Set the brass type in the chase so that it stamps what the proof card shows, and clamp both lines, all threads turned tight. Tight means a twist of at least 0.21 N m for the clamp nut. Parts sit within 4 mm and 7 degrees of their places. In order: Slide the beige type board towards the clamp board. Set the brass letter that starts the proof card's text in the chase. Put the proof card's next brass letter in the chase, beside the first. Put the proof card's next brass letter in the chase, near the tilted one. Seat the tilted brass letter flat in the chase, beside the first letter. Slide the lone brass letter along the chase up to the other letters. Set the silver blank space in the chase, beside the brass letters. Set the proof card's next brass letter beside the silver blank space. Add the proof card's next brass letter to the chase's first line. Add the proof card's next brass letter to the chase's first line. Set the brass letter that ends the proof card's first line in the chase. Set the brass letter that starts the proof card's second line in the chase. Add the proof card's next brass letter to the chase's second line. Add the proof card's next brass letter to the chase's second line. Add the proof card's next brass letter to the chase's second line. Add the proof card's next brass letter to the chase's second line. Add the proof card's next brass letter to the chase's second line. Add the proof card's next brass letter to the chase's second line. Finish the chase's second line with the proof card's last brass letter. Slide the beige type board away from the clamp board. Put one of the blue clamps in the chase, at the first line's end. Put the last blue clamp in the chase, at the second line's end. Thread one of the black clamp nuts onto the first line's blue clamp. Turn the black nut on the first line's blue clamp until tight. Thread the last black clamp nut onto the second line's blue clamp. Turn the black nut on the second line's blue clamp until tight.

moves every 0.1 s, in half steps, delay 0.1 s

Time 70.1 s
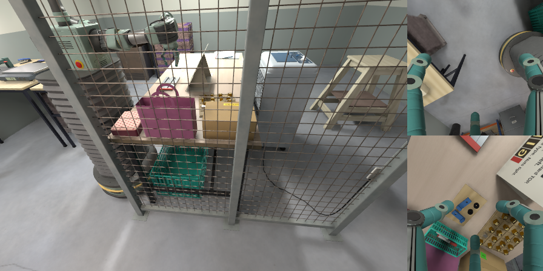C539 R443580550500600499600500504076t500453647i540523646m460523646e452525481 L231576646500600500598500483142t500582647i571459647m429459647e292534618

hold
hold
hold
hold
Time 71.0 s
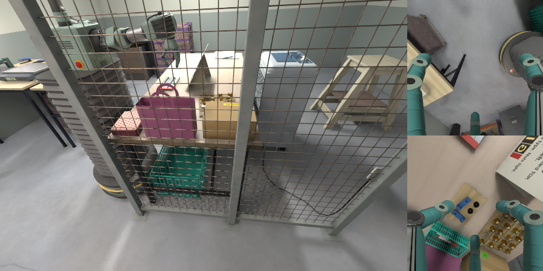C539 R447583547501600500600499496076t500453647i540523646m460523646e449520475 L231576646500600500598500483142t500582647i571459647m429459647e292534618

R582568412503554489500
R586572408504558487500
R588574407505558489500e471516450
R588574407507558487500
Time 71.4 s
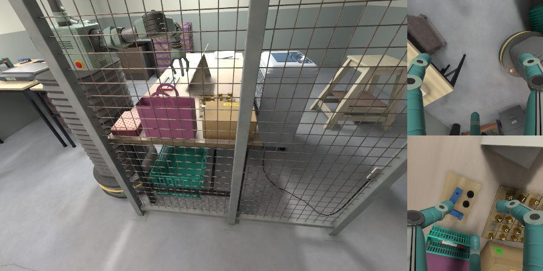C539 R461595533508600500594493466076t500453647i540523646m460523646e443519465 L231576646500600500598500483142t500582647i571459647m429459647e292534618

R588574407507558487500
R589574405508558486500
R588572407510558487500e485540472
R583568411508554489500e487546473
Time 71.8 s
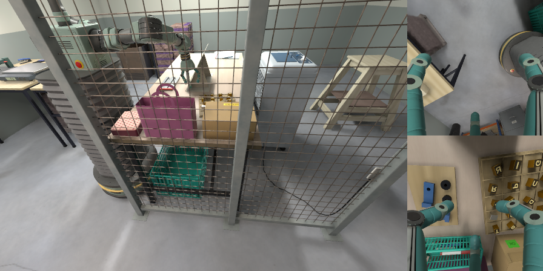C539 R477608518514599501576490436076t500453647i540523646m460523646e439524458 L231576646500600500598500483142t500582647i571459647m429459647e292534618

R574562421508550489500
R553546443506536491500
R533528463504524493500
hold
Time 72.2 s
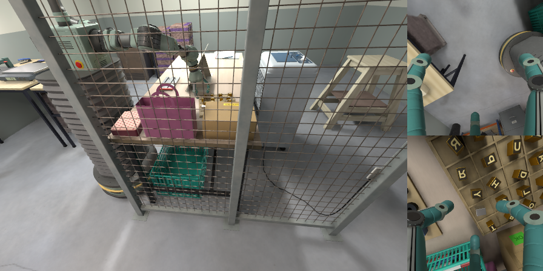C539 R489619506520598501555490417076t500454647i540523646m460523646e438531455 L231576646500600500598500483142t500582647i571459647m429459647e292534618

hold
hold
R499496499
hold
hold
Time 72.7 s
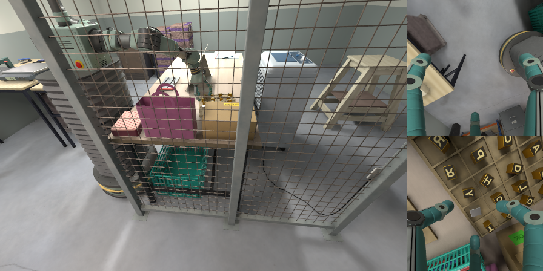C539 R491620505521598501553489416076t500453647i540523646m460523646e438531455 L231576646500600500598500483142t500582647i571459647m429459647e292534618

hold
R503510500
R509524503500498500500
R513536504
R513538504
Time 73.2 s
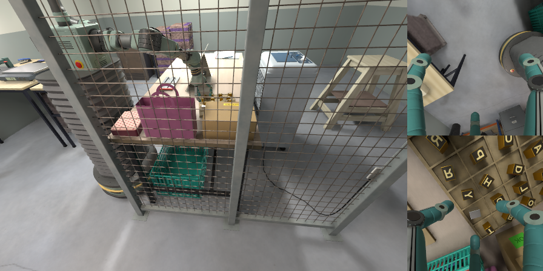C539 R492623505521598501553489416076t500453647i540523646m460523646e439533457 L231576646500600500598500483142t500582647i571459647m429459647e292534618

R509540503500498500500
R503542500e512528514 Le500498500
R500542500
R499536499
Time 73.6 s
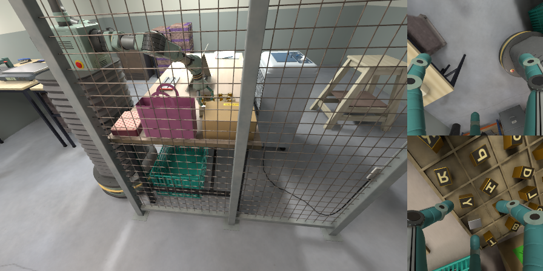C539 R494630505521598501554489416076t500453647i540523646m460523646e441535459 L231576646500600500598500483142t500582647i571459647m429459647e292534618

R497528500
R499518499
R497510497
hold
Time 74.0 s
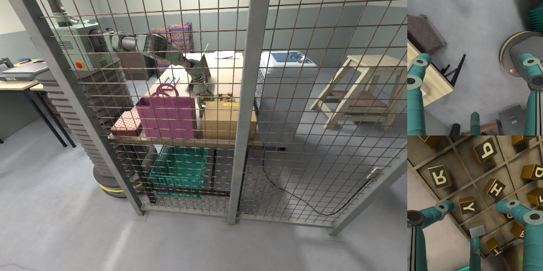C539 R494635506521598501554489416076t500453647i540523646m460523646e442539461 L231576646500600500598500483142t500582647i571459647m429459647e292533618

R493498499
R487496502500502500500
R475496506500504500500
R463496512500508500500
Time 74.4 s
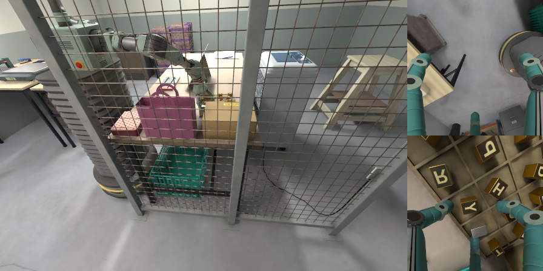C539 R492635506521598501553489416075t500455647i540523646m460523646e442538460 L231576646500600500598500483142t500582647i571459647m429459647e292533618

R452498515501510501500
R444498518501510501500
R438498521501510501500t500492501m497497501e499504496
R440498525500510503500t500491501e499510501
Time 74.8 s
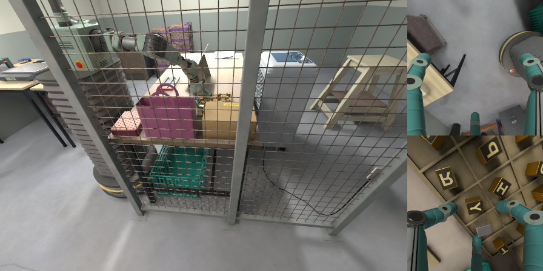C539 R485635509521598500548490413074t500455647i540523646m461524646e441538459 L231576646500600500598500483142t500582647i571459647m429459647e292533618

R448498522500510500500t500496500e501506501
R452498521500510500500t500501500e503506506
R455500520500510500500
R459498519500510500500m500501500
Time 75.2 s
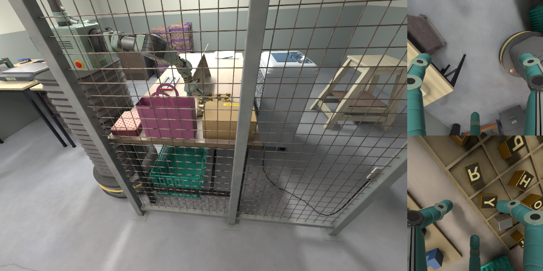C539 R477635512521598498542489410078t500453647i540525646m459523647e441539459 L231576646500600500598500483142t500582647i571459647m429459647e292533618

R468498516
R476498510501504501500
Ri494492501
R490498502i491489500
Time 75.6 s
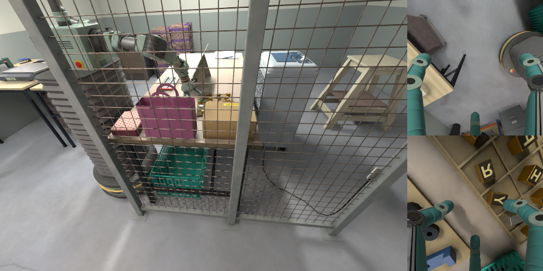C539 R473635514522598498539489408084t500453647i548532647m460523647e442539459 L231576646500600500598500483142t500582647i571459647m429459647e292533618

R496494501i489487500
R500484500i487485500
R500460500i486484499
R497436500i486484498e488474486
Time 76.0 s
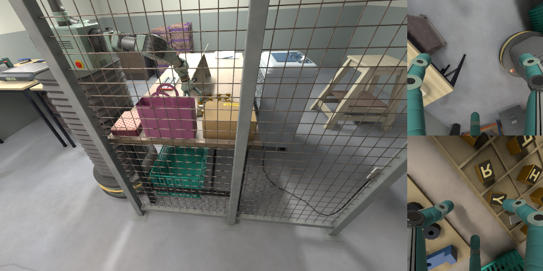C539 R473633514521598498538490408080t500453647i543526647m459523647e441538459 L231576646500600500598500483142t500582647i571459647m429459647e292533618

R493414502i488487498e484466482
R493406499i499501500e481462479
R493430499i505507501e489474489
Ri507508501
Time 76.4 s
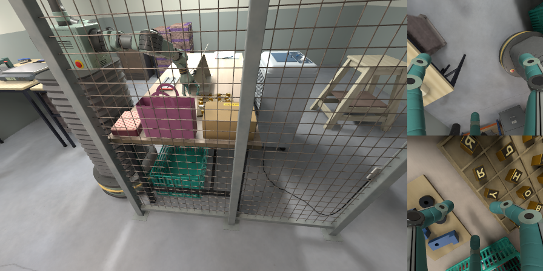C539 R472619515521598498539490409073t500453647i535518646m459523647e438532455 L231576646500600500598500483142t500582647i571459647m429459647e292533618

R499486499
hold
hold
hold
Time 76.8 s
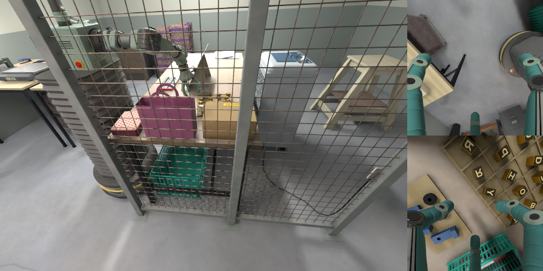C539 R472618514521598498539490409077t500453647i540523646m459523647e438531455 L231576646500600500598500483142t500582647i571459647m429459647e293533618

hold
R500500500t500496500i504503500m497502500
R507504501500498503500t500488500i511507500m489506500
R521510507499496507500t500481500i517510500m483509500
R536516512500492511500
R548524519500490514500
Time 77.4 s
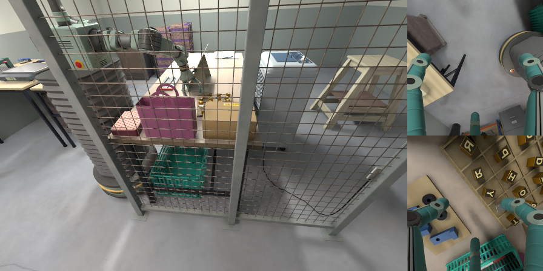C539 R474619515519598498540490409099t500442647i550529647m450529648e439532456 L231576646500600500598500483142t500582647i571459647m429459647e292533618

R555528520502490516500
R558530520500490517500
R558530520500488517500e538526556
R554526519502488516500
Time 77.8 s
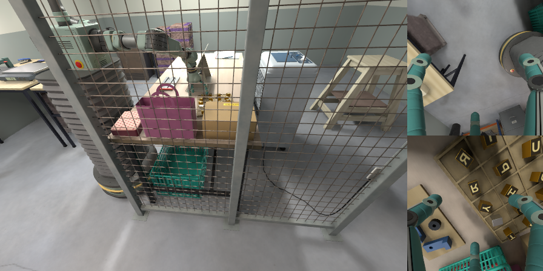C539 R484624519509600499547495412116t500434647i557533647m442533647e446535466 L231576646500600500598500483142t500582647i571459647m429459647e292533618

R550524518502490513500
R536516512502494510500
R523510508
R510502504501498501500
